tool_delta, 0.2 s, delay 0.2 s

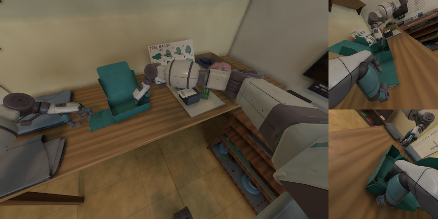R -152 563 554, 1 98 21, -87 11 -48, 30, tips 21 23 153, 22 92 155, 9 54 93. L -465 532 373, 22 97 -1, -77 17 -61, 23, tips 24 -28 133, 25 -89 135, 8 -55 93. Base. Camera 591, 0 75 66, 100 0 0

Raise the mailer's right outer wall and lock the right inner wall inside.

R501501514503501500497t500509499i498511501m500500499 L495510509491491513498t500499500i500501500m500500501 B500500500
